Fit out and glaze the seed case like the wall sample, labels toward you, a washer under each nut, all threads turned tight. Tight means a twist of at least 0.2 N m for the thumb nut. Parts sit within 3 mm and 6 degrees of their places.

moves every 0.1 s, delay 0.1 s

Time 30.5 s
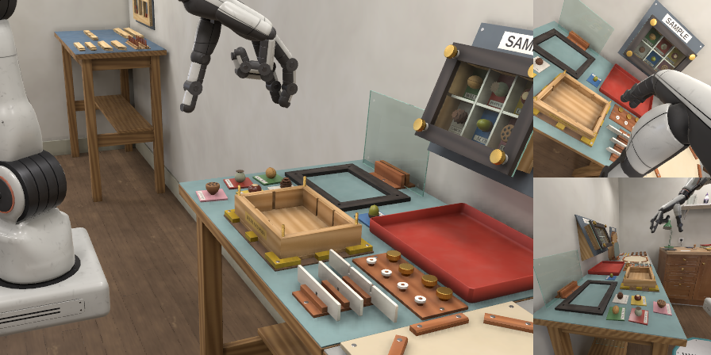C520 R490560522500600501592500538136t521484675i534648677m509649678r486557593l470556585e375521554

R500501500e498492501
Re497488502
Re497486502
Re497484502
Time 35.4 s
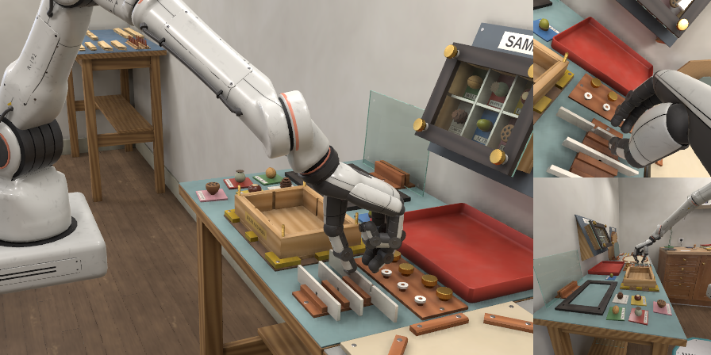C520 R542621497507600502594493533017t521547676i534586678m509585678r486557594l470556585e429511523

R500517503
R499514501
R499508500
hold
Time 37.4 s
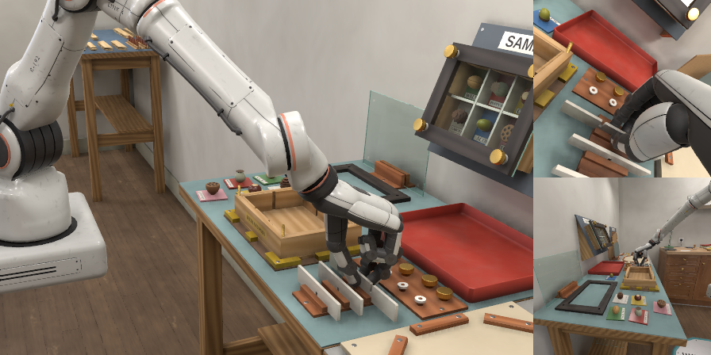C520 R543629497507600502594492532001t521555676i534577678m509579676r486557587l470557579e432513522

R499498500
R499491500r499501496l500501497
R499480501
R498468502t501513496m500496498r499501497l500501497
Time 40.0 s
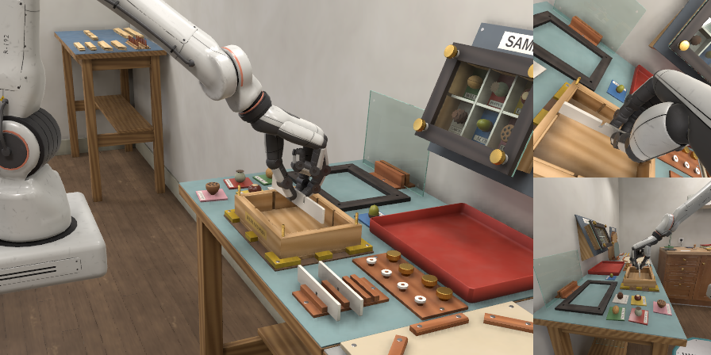C520 R518614559507600502594492532000t521556676i533576678m509579677r486560580l469559573e396499545

Rt502512497m499495498r499501499l500500499
R500500499
hold
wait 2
R498501500499502500500
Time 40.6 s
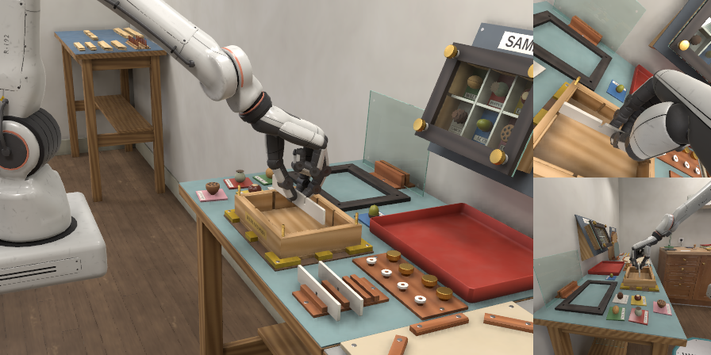C520 R518615559507600502594492532000t521556676i533576678m508579677r485561579l468559572e397499545

R497503500497503500500
R497504501497503499500
R498504500
R498504500
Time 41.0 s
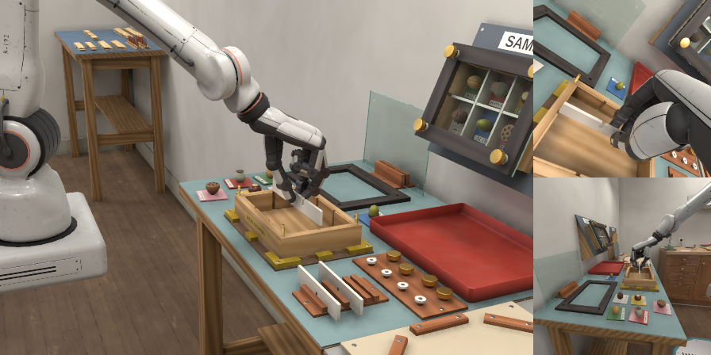C520 R517616559508600499595493529000t521556676i533576678m508579677r485561579l468559572e396499546

R499503501
R500503501
R500504500501500501500
hold
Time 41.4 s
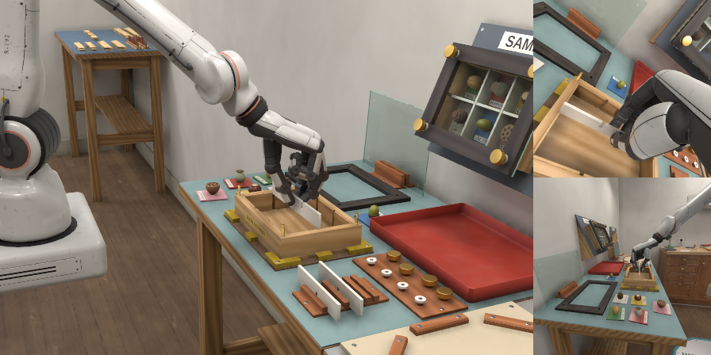C520 R517618559508600499595493529000t521556676i533576678m508579677r485561579l468559572e396499546

R500500499501500500500
hold
R499500500
hold
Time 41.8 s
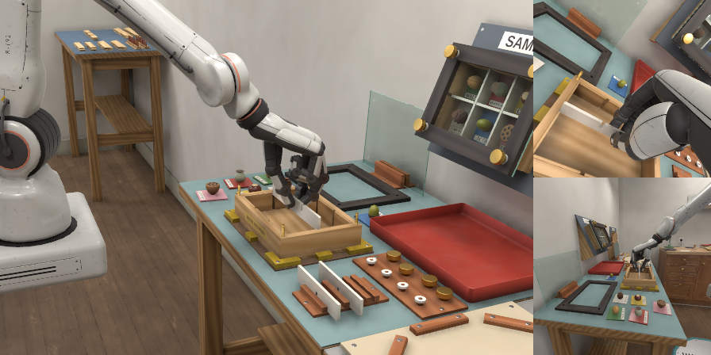C520 R517618559507600500596493529000t521556676i533576678m508579677r485561579l468559572e397499546

hold
R499503499
R499508499
R500510500
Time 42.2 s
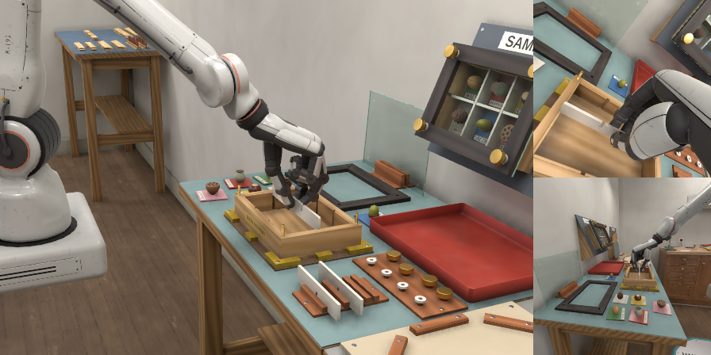C520 R517619559508600500595493529000t521556676i533576678m508579677r485561579l468559572e398499546

R500510500
R499511500
R499511500
R500510500
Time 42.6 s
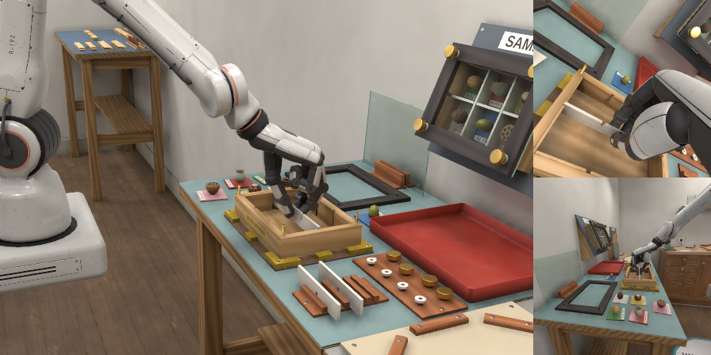C520 R517624559507600500596493529000t521556676i533576678m508579677r485561579l468559572e401499546

R500508499
R499505499
hold
hold
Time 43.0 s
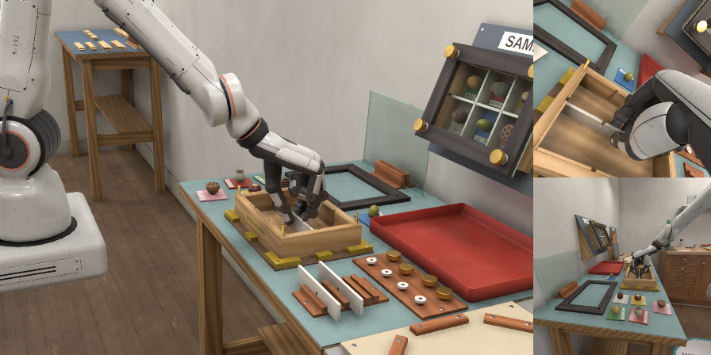C520 R517628559508600500596493529000t521556676i533576678m508579677r485561579l468559572e404500545

Rt501509497i499494498m500496498
Rt500503499i500498499m500499499
Rt500499500i500501500m500501500
Rt500499500i500502500m500501500
Rt500498500i499502500m500502500
Rt500498500i500502500m500503500
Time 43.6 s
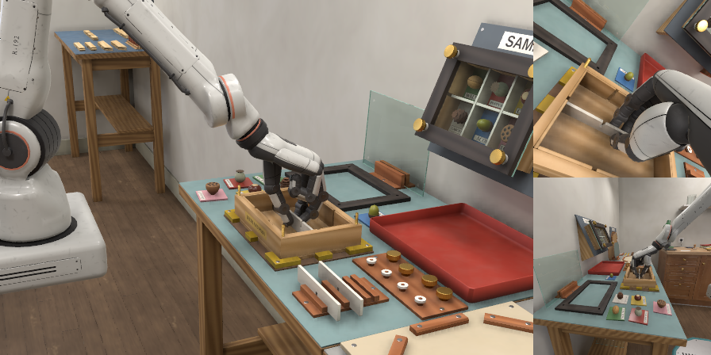C520 R517628559507600500596493529004t520554677i534578678m508580677r485561579l468559572e404500545

Rt500494500i500507500m500506500r500499502l500499502
Rt501494500i500507500m500506501
Rm500503501r500497509l501497507
Ri500502500m500500501r500498506l501499504
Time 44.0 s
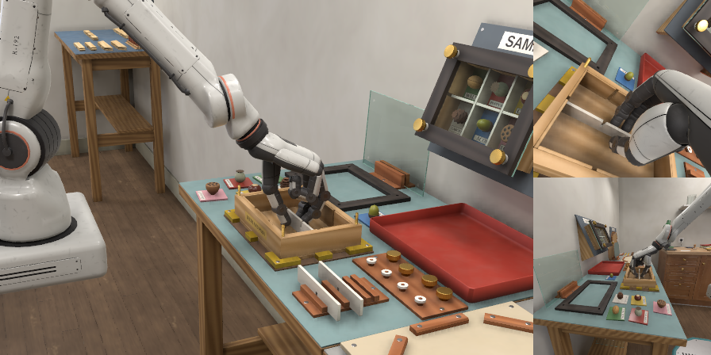C520 R517628559507600500596493529016t521548677i533584678m508587677r485560581l468558574e404500545

Rl502498508
Rr500500503l501499506
R500498500
R500490500r500500503
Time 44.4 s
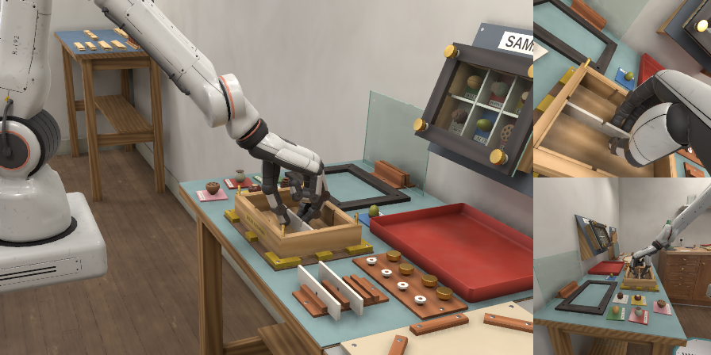C520 R517628559507600500596493529017t521547677i533585678m508586678r485558589l469556582e404500545

R500480500r500500503l501500502
R501469497r500500503l501500501
R502464492r500500503
R505472476
